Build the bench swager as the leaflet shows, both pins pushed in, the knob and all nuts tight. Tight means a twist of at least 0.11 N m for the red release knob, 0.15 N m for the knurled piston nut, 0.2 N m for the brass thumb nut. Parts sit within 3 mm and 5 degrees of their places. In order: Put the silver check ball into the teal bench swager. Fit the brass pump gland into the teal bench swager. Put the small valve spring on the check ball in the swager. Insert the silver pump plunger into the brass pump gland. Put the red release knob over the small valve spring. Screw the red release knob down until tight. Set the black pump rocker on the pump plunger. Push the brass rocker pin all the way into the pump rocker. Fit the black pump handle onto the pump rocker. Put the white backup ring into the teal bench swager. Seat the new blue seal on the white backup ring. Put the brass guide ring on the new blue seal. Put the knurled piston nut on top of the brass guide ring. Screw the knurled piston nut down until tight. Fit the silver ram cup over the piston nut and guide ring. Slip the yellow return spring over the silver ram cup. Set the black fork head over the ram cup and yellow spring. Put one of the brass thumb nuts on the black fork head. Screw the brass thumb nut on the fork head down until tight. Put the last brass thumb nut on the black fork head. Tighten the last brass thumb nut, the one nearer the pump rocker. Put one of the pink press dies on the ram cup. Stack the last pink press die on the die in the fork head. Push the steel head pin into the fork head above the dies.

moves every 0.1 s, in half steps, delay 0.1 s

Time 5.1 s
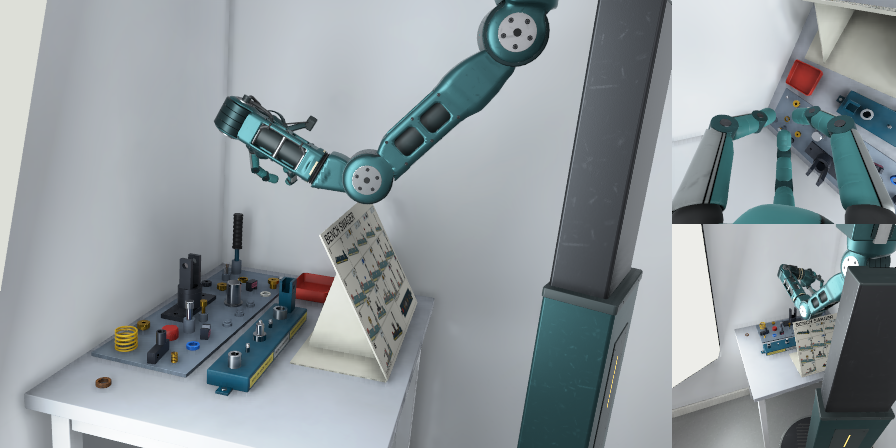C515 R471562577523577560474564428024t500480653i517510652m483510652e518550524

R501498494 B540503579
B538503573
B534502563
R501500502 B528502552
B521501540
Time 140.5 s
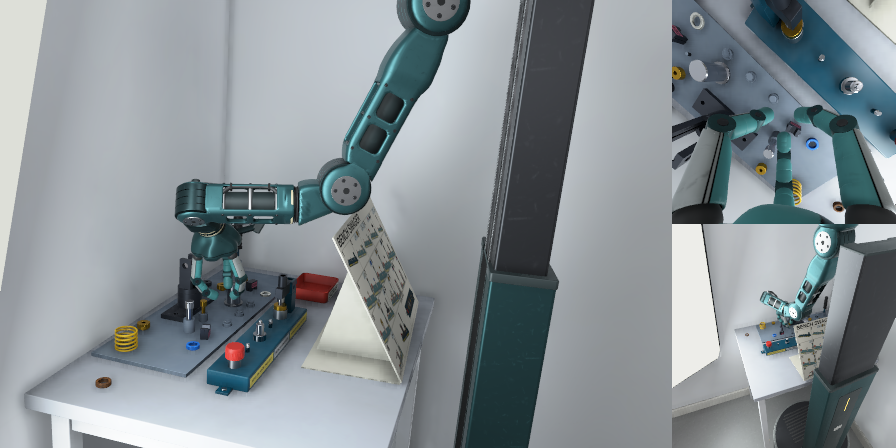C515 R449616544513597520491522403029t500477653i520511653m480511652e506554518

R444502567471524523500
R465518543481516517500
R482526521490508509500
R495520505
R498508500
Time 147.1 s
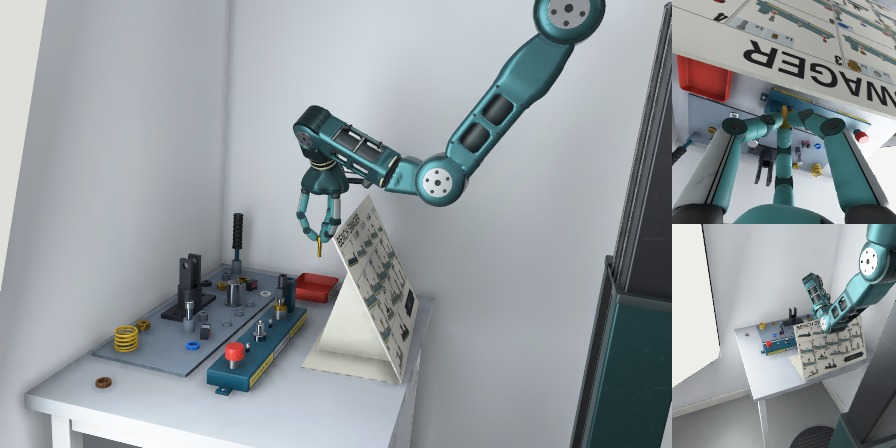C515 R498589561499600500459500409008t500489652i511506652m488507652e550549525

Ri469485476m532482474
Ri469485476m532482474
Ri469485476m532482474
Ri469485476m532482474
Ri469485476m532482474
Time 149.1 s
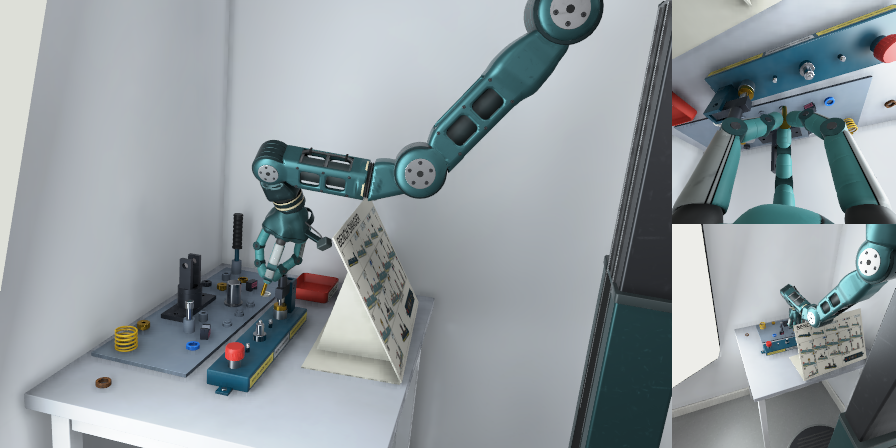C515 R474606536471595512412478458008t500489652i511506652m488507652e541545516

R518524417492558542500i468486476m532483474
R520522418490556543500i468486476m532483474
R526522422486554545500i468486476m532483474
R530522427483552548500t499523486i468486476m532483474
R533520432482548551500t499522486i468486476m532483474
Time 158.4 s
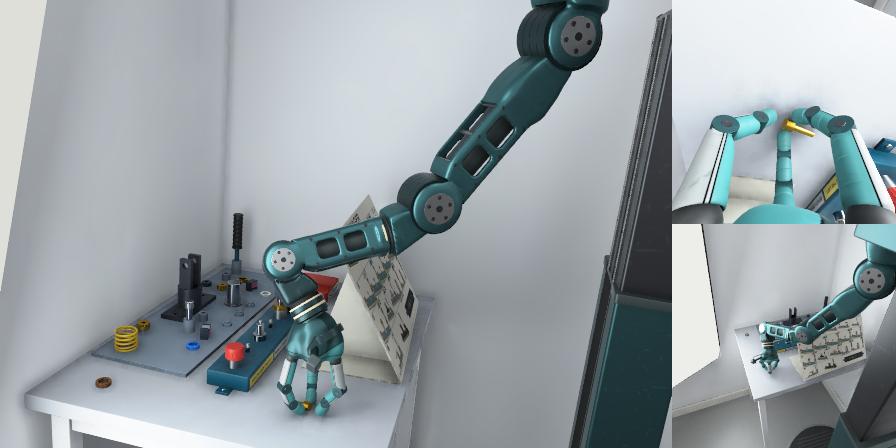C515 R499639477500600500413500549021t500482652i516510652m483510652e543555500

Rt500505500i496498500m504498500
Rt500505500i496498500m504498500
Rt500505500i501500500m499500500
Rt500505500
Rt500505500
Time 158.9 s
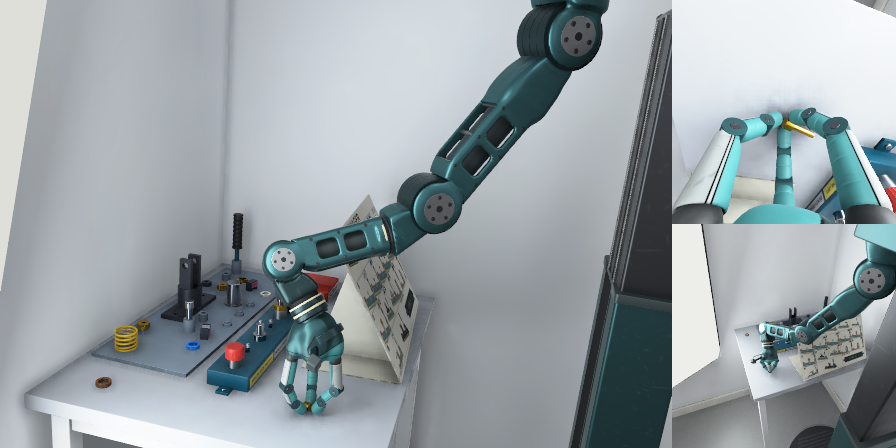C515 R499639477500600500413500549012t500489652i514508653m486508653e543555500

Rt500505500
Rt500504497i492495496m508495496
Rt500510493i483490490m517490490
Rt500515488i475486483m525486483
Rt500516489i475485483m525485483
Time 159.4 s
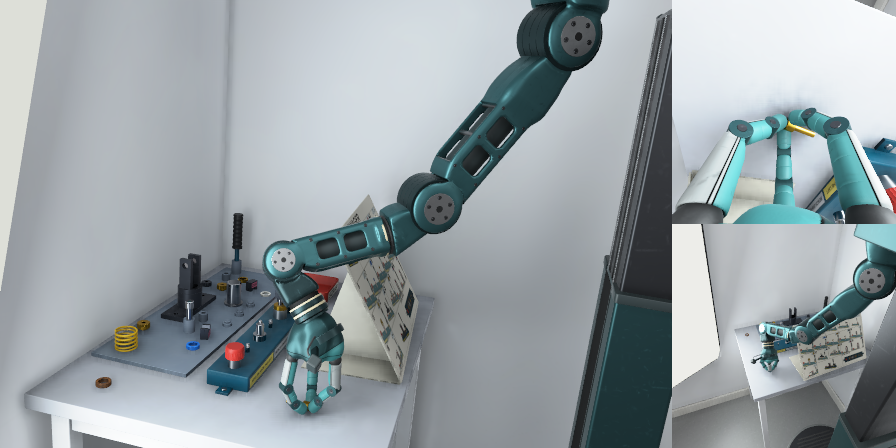C515 R499639477500600500413500549007t500496651i513508652m487508652e543555500

Rt500514490
R500498500t500513491
R500490500
R500480500
R500472500t500513492i475486483
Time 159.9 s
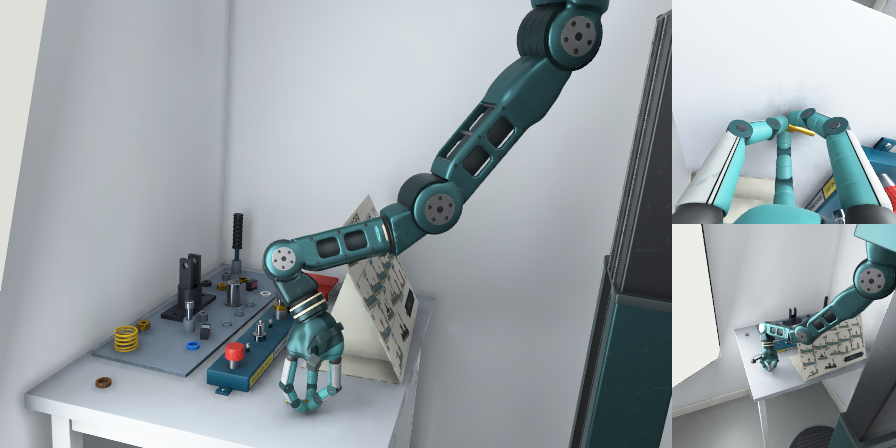C515 R499638477500600500413500549004t500497649i512507651m487507651e543555500

R500470500
R500480500
hold
R500498500
hold
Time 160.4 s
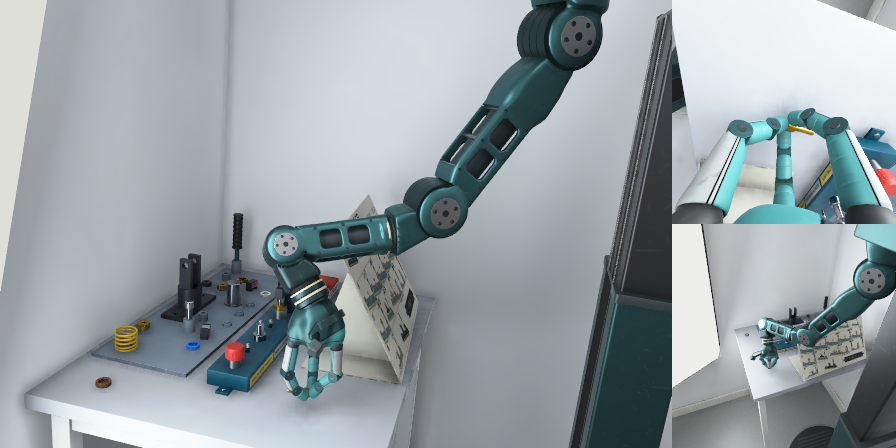C515 R499633477500600500413500549004t500497649i512507651m487507651e545557500

hold
hold
R500490500e503492501
R500472500e503476501
R500458500e503462501
R500456500e501456502
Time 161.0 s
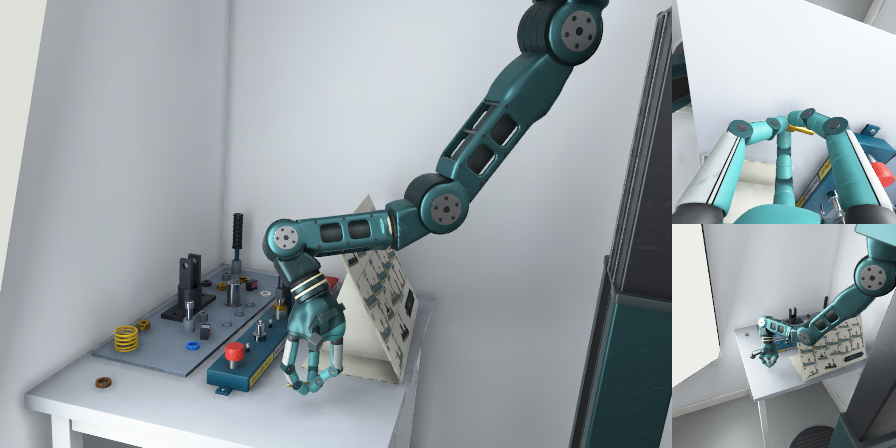C515 R499629477500600500413500549004t500497649i512507651m487507651e546555500

R500464500t500512492i475485482m525485482e500458500
R500480500e500474500
Re500490500
hold
R498498501
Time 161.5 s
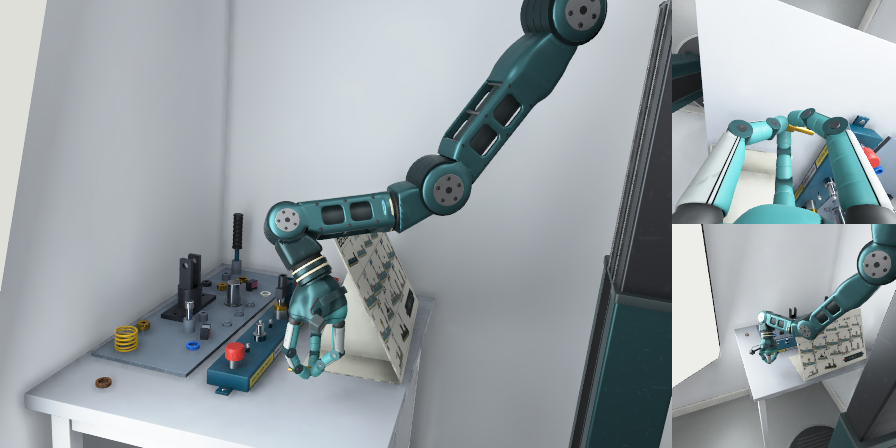C515 R499623477500600500413500549004t500497649i512507651m488507651e545547500

hold
R500498500
R506500489500496500500t500511493
R515500472500490500500
R525500455500484500500
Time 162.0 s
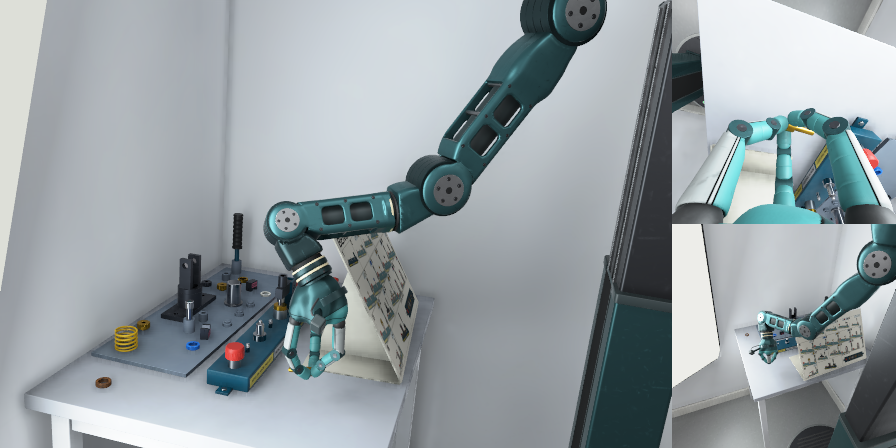C515 R500623475500600500412500548004t500497650i512507651m488507651e545547500

R532500441500480500500
R535500433500478500500
R535500433500478500500
R529498445498482501500
R524498458498486501500
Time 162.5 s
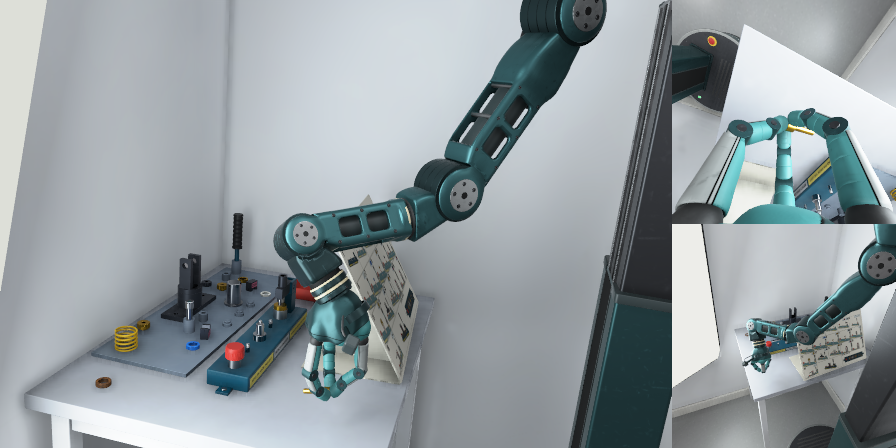C515 R508623460500600501405500531004t500497650i512507651m488507651e548547493

R515498474498492501500
R506498489500496500500
Rt500510494i475485481m525485482
hold
R501500502
B496500500
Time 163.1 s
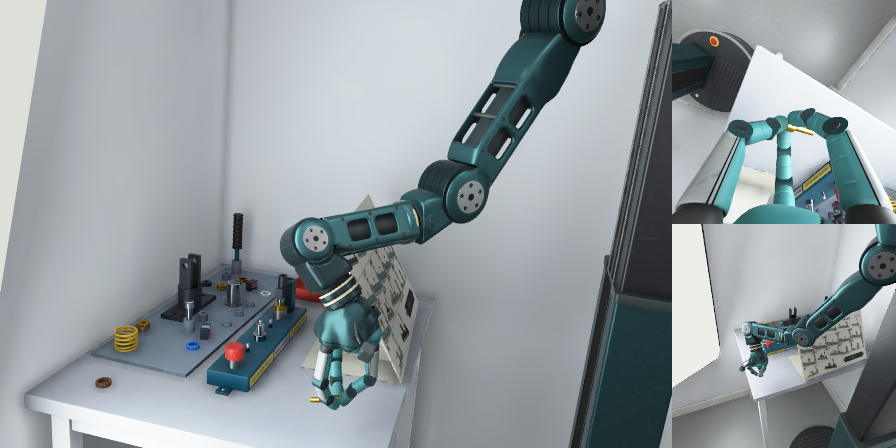C515 R510622455500600500403500526005t500497650i512507651m488507651e550547490

B486500500
B472500499
B459500496
B449501494
B440501494
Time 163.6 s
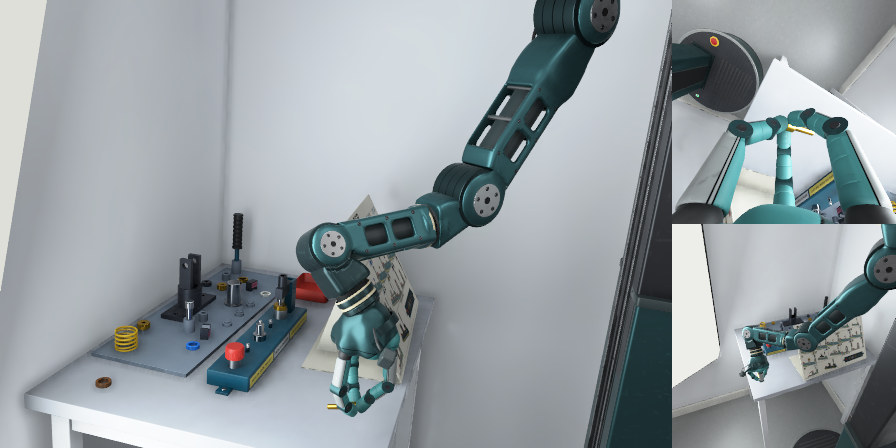C515 R519623451500600500403500525005t500497650i512507651m488507651e559547486

Ri475484481m525484481 B435501495
B433501497
B435501497
B437501498
B443501499
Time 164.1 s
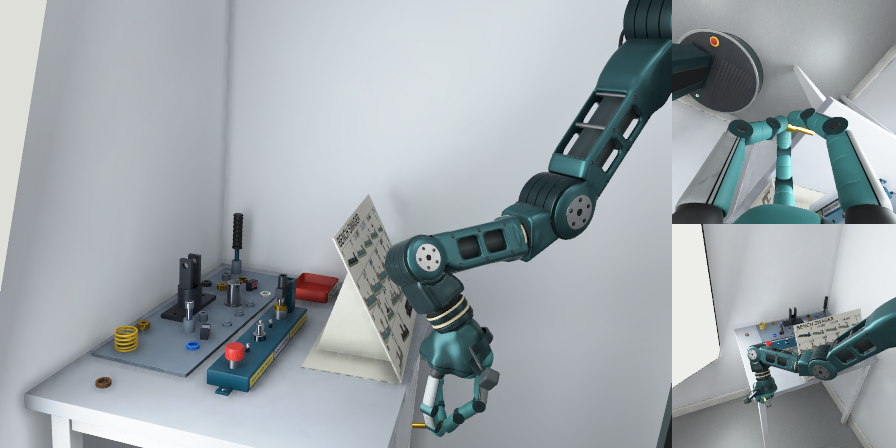C515 R551622441500600500403500526005t500497650i512507651m488507651e590547476

B453501500
B465501501
B477501501
Rt500509495i474484481m525484481 B490501501
Ri474484481m525484481 B504501492
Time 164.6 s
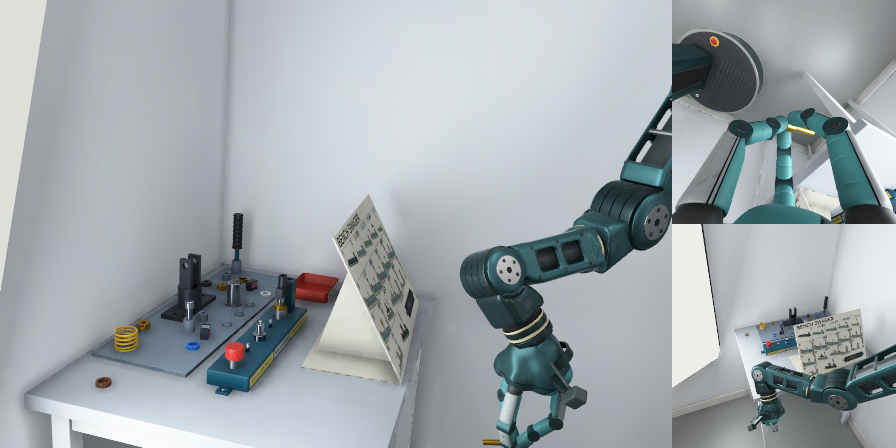C515 R573622434499600500404499526005t500497650i512507651m488507651e611548469

R494502502499500498500i474484481m525484481 B516501477
Ri474484480m525484481 B527500457
Ri474484480m525484481 B535499442
R494500505i475484481m525484481 B540498432
Ri475484481m525484481 B541498430
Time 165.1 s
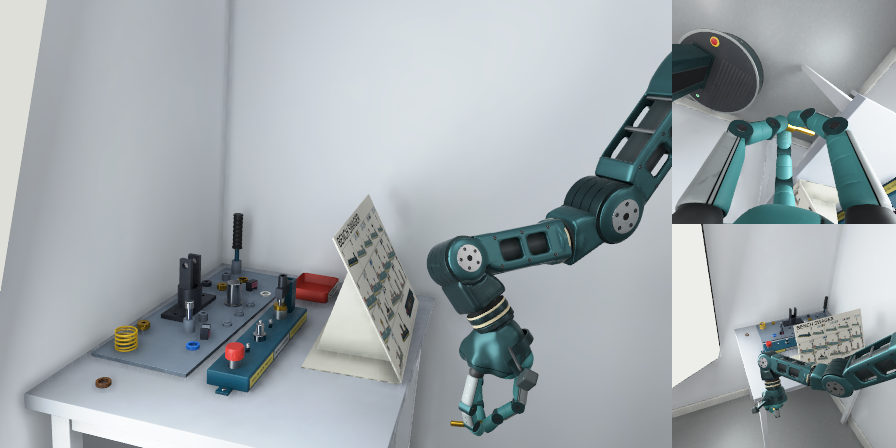C515 R559622448500600500407500536005t500497650i512507651m488507651e602547478

Ri474484480m525484480 B539498433
Ri474484480m525484481 B534499442
Ri474484480m525484481 B526499455
R505498496i474484480m525484481 B515500472
Ri474483480m525484481 B508500493
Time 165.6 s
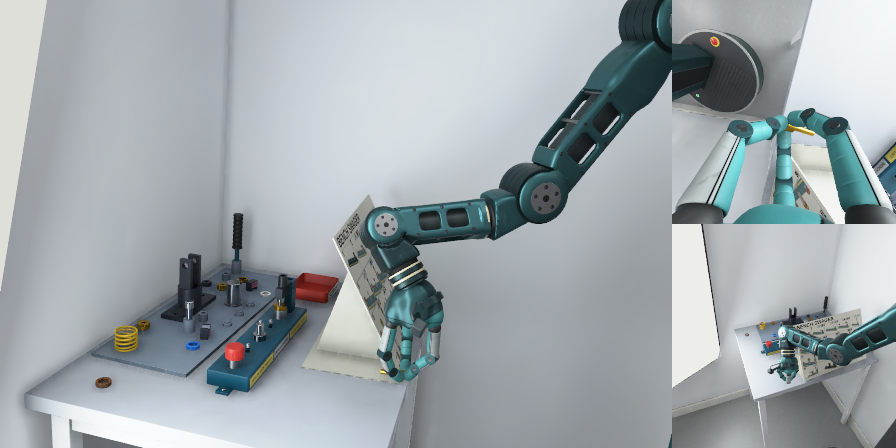C515 R537623481500600500416500555005t500497650i512507651m488507651e585547501

R505498493i474483480m525483481 B514500517
Ri474483480m525483481 B529501539
Ri474483480m525483481 B545502554
R489504506i474483480m525483481 B552503559
Rt500509495i474483480m525483481 B552503558
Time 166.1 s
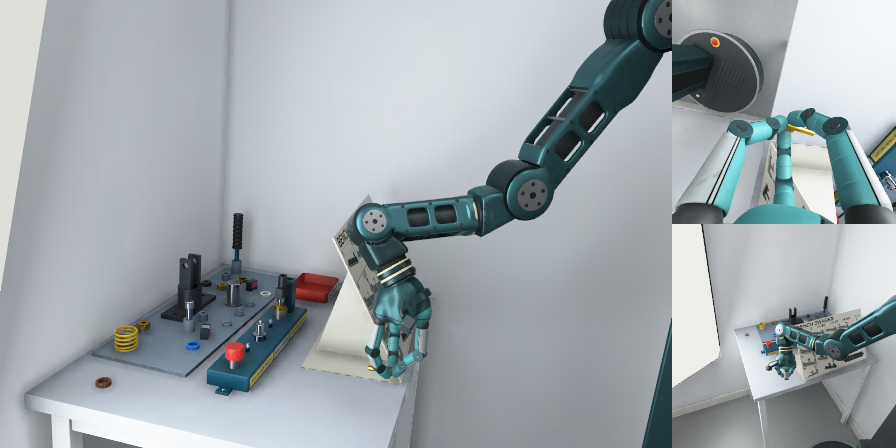C515 R531622478499600500413499549005t500497650i512507651m488507651e576547503

R496502501i474483480m525483481 B544502549
Ri474483480m525483481 B529501532
Ri474483480m525483481 B512500513
R512496498i474483480m525483481
Ri474483480m525483481
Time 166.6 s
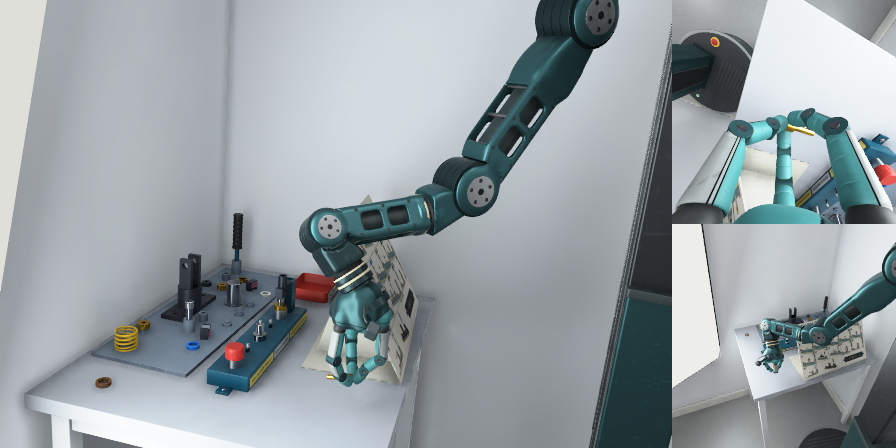C515 R516623473501600500407501536005t500497650i512507651m488507651e560547504

R502498504i474483480m525483481
Ri474483479m525483480
Ri474483479m525483480
Ri474483479m525483480
Rt500508495i474483479m525483480
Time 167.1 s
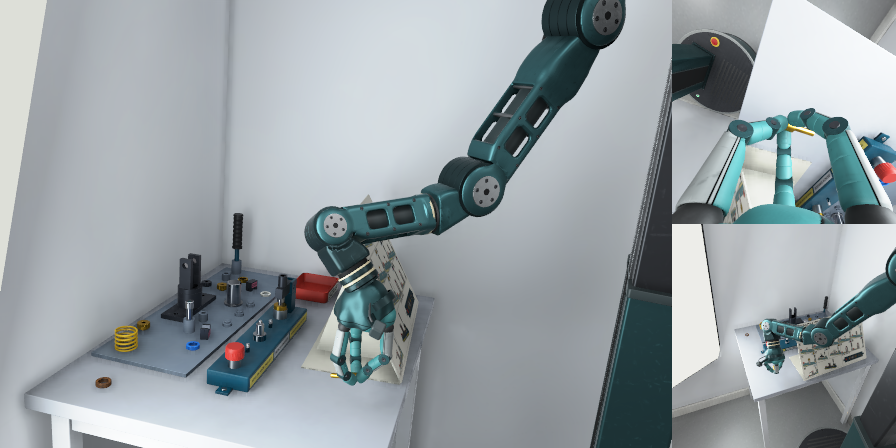C515 R517623474500600500407500536005t500497650i512507651m488507651e560547504

Ri474483479m525483480
Ri475483479m525483480
Ri475482479m525483480
R492494507i475482479m525483480
R484484517502504499500i475482480m525482481
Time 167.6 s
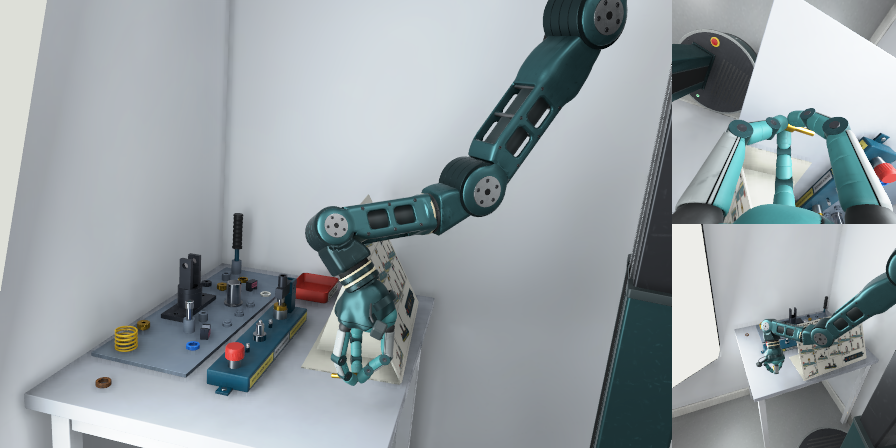C515 R518622473500600500407500536005t500497650i512507651m488507651e560547504

R470482537502506499500i475482479m525482480
R457488559502506499500i475482479m525482480
R444498582504506498500i475482479m525482480
R434502597504506498500i475482479m525482480
R432500609504504500500i475482479m525482480
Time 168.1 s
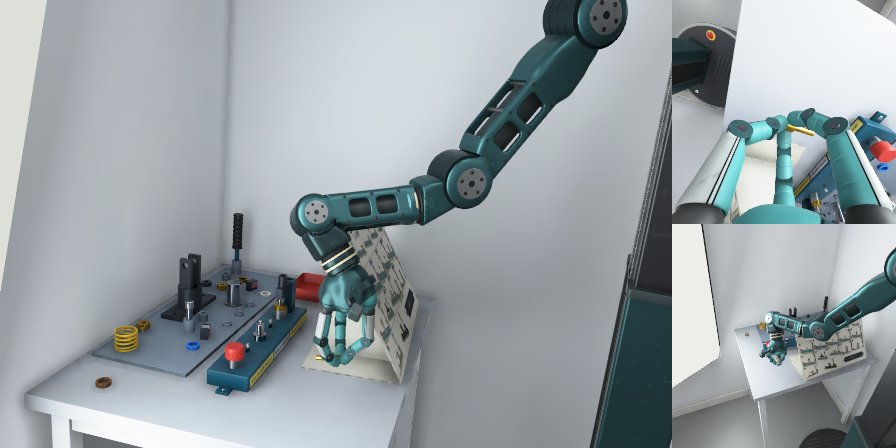C515 R509620485501600501408500540005t500497650i512507651m488507651e554544508

R436496617504504503500i475482479m525482480
R450492622501504506500i475482479m525482480
R464488626499504510500i475482479m525482480
R477486630498502513500i475482479m525482480
R484484631496500514500i475482479m525482480
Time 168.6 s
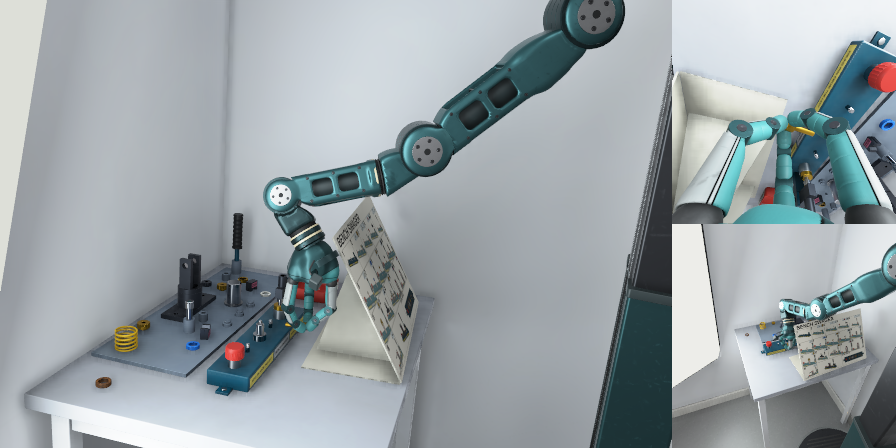C515 R495619515498600502410497543005t500497650i512507651m488507651e541535521

R500490630497498515500i475482479m525482480
R514498627498496517500i475482479m525482480
R527504613499494519500i475482479m525482480
R530502598502492520500i475482479m525482480
R526506573504490516500i475482479m525481480
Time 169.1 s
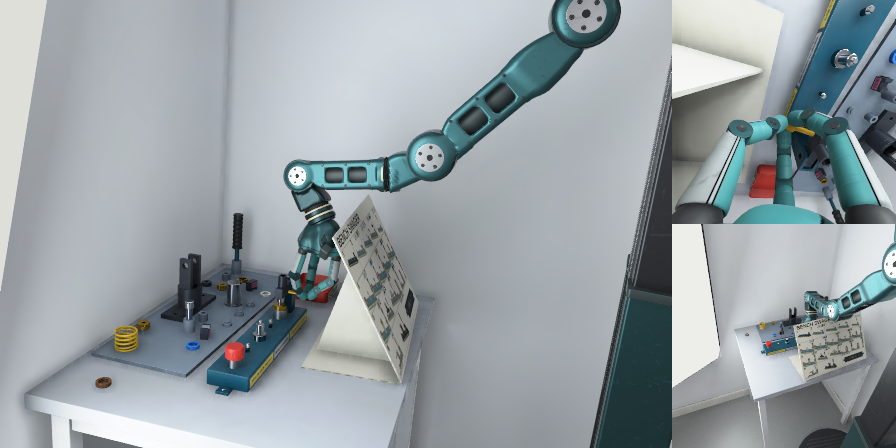C515 R495617548484599498410486541005t500497650i512507651m488507651e550540537

R517512548504492512500i475482479m525481480
R506514524504494507500i475482479m525481480
Ri475481479m525481480
R500502500i475481479m525481480
Ri475481479m525481480
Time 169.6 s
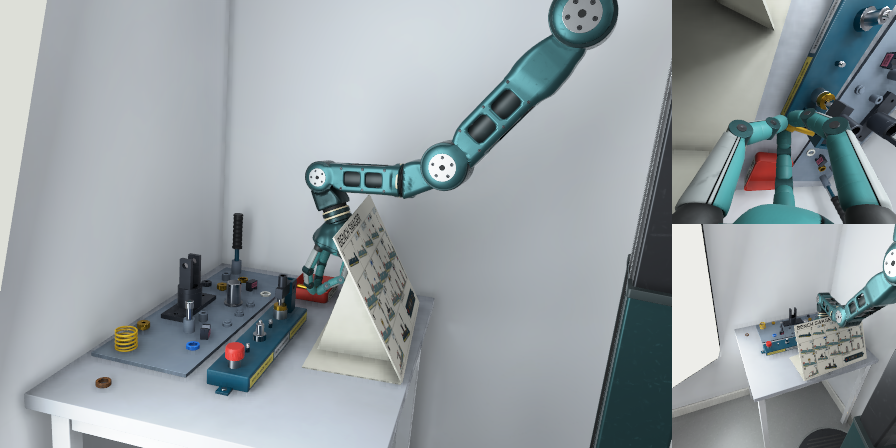C515 R499619560475597499409477535005t500497650i512507651m488507651e556544541

Ri475481479m525481480
R502500499i475481479m525481480 B501500500
R507500496i475481479m525481480 B504500500
R512500493i475481479m525481480 B507500500
R512500493i475481479m525481480 B508500500
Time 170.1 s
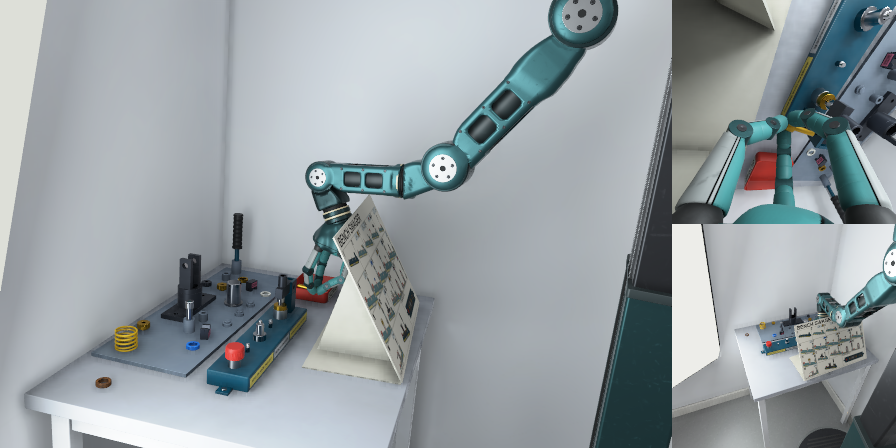C515 R499619559475597499409477535005t500497650i512507651m488507651e557545541

R509500495i475481479m525481480 B506500500
Ri475481479m525481479
Ri475481479m525481479
Ri475481479m525481479
Ri475481479m525481480
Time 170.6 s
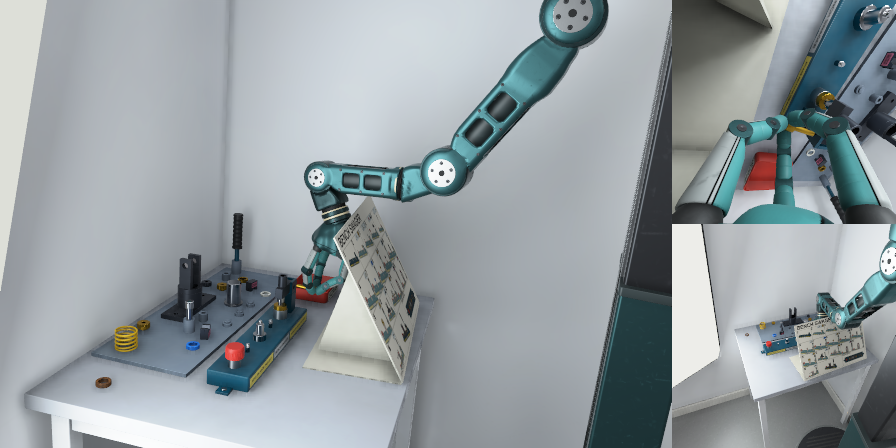C515 R498619559475597499409477535005t500497650i512507651m488507651e557547540

Ri475481479m525481479
Ri475481479m525481479
Rt500509495i475481479m525481479
Ri475481479m525481479
Ri475481479m525481479
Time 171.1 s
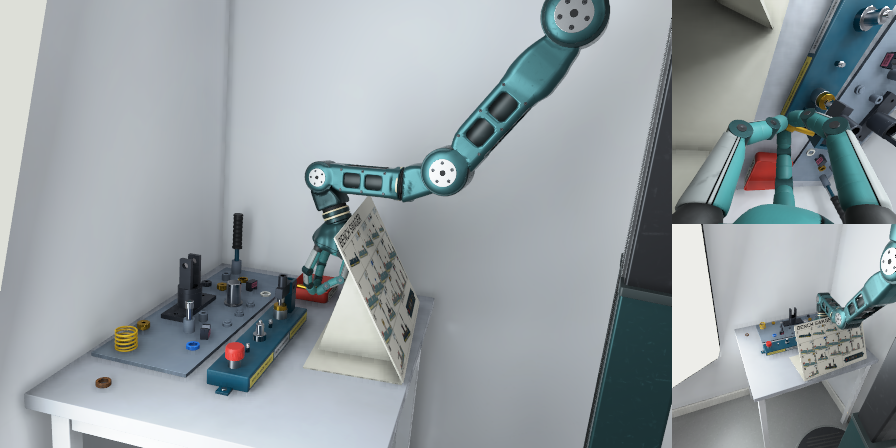C515 R498619559475597499409477535005t500497650i512507651m488507651e557547540

Ri475481479m525481480
Ri475481479m524481480
R495502503496502493500i475481479m524481480
R488502504493502483500i475481479m524481479
R485500506494502485500i475481479m524481479
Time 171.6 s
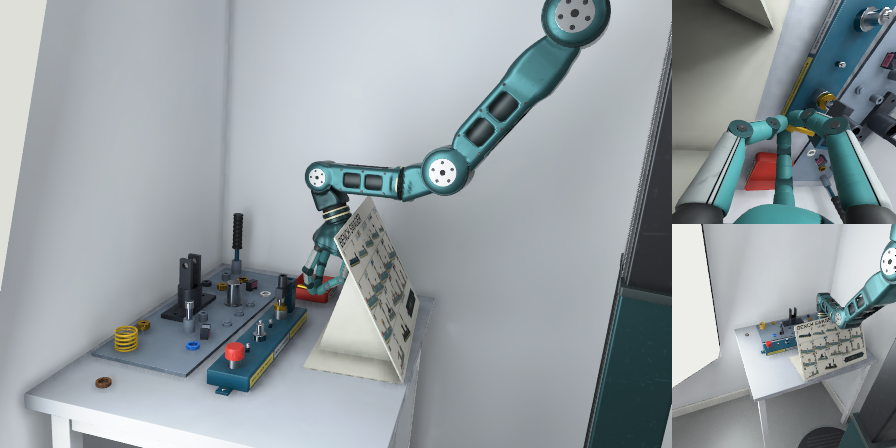C515 R499619559476597498409478536005t500497650i512507651m488507651e556546541

R488500504498502492500i475481479m524481480
R494500501i475481479m524481480
R495498498i475481479m524481480
R494498497i475481479m524481480
R494498497i475481479m524481480
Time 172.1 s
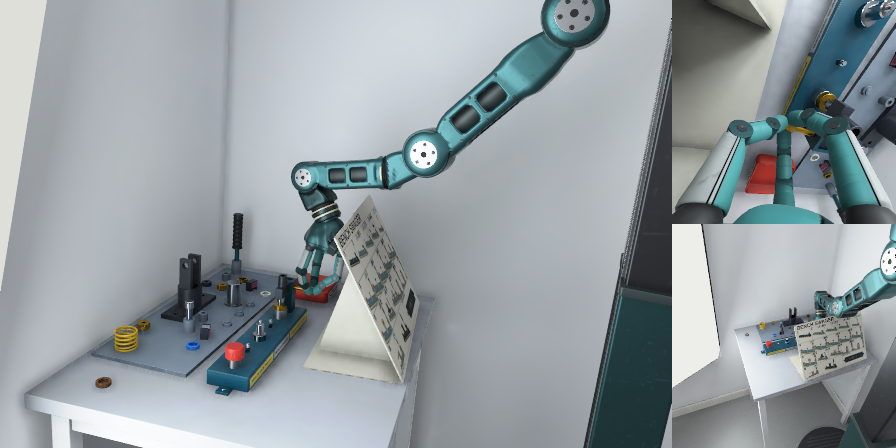C515 R496619560483599496408486538005t500497650i512507651m488507651e548539544

Ri475481479m524481480
R496500497i475481479m524481480
R498500501500494500500i475481479m524481480
R500500504500488500500i475481479m524481480
R501500506501486502500i475481479m524481480
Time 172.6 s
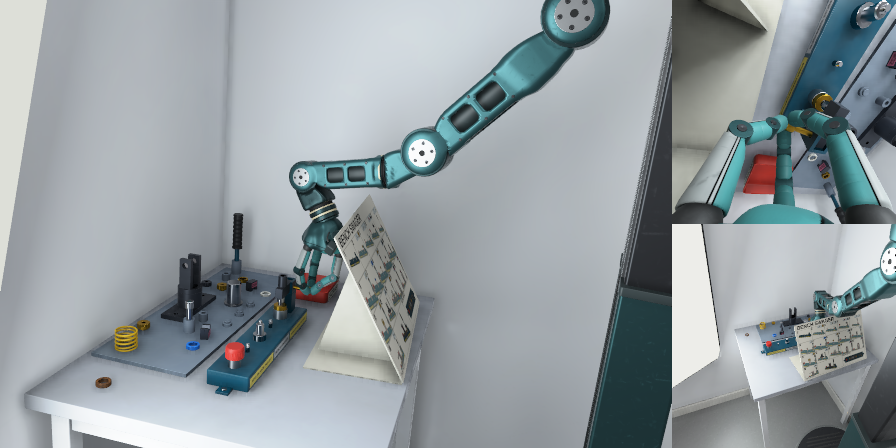C515 R495619560483599496408486537005t500497650i512507651m488507651e547539544

R502500508501486502500i475481479m524481480
R501500506500490500500i475481479m524481480
Ri475481479m524481480
Ri475481479m524480480
Ri475481479m524480480
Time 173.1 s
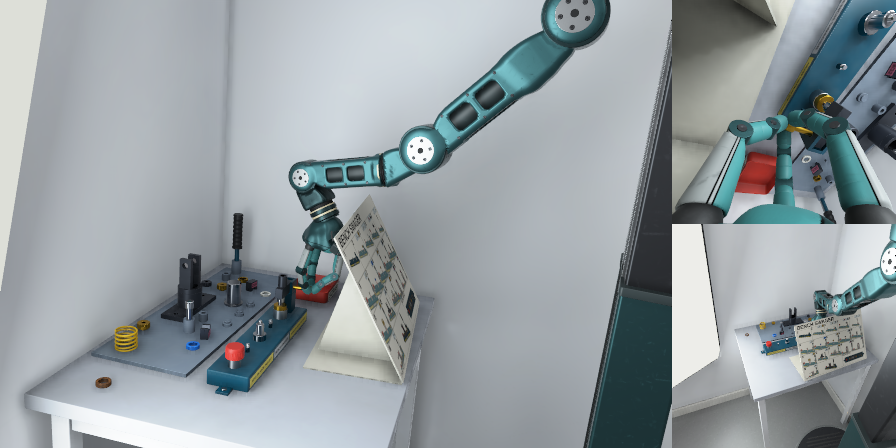C515 R496619561483598495405485528004t500497650i512507651m488507651e546538545

Ri475481479m524480480
R495500503501498502500i475481479m524480480
R487500505i475481479m524480480
R483500507i475481479m524480480
R483500507500498500500i476480479m524480480
R488500504i476480479m524480480
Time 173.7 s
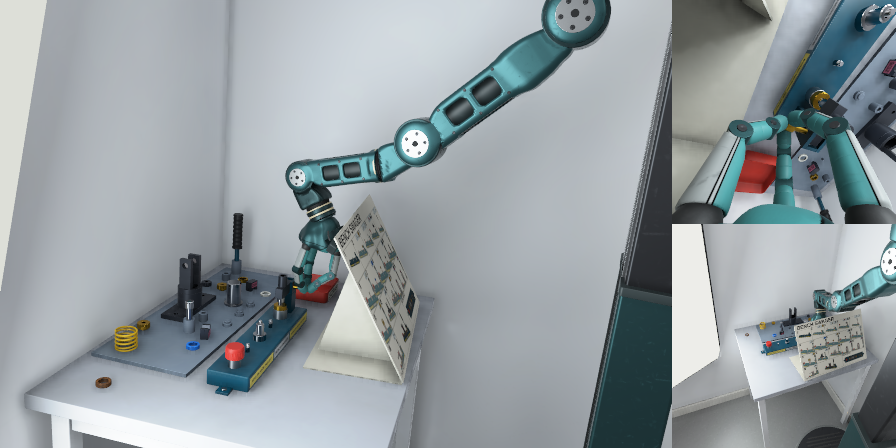C515 R493619562483598495405485527004t500497650i512507651m488507651e543535546

Ri476480479m524480480
Rt500510494i476480479m524480480
Ri476480479m524480480
Rt500509495i477483482m523484483
Rt500504498i489491493m510491493
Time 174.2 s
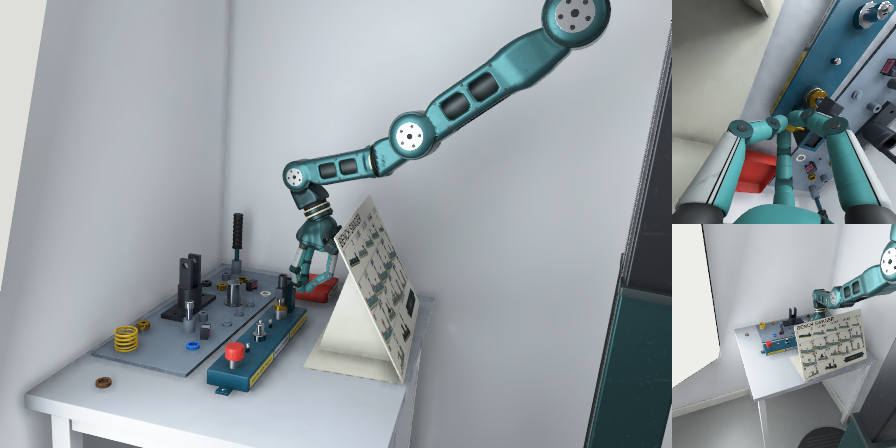C515 R492619562483598495405485526004t500497650i512507651m488507651e540532547

Rt500499500i500500501m500500501
Rt500499500i501500500m499500500
Rt500498500i501501500m499501500
Rt500498500i501501499m499501499
Rt500496500i502501499m498501499
Rt500487501i507504500m493504500
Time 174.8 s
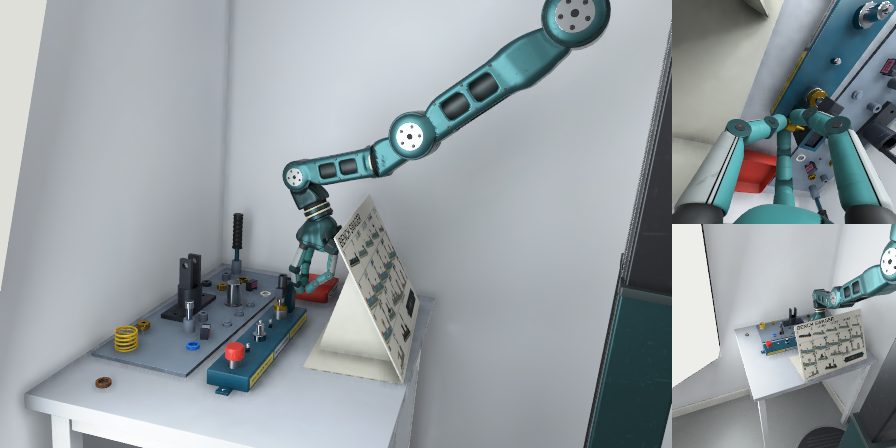C515 R492619562483598495405485526010t500494650i515508652m485509652e541532547

Rt500487502
Rt500490502i504502501m496502501
Rt500495501i500500501m500500501
Ri498499500m502499500
Ri498499500m502499500
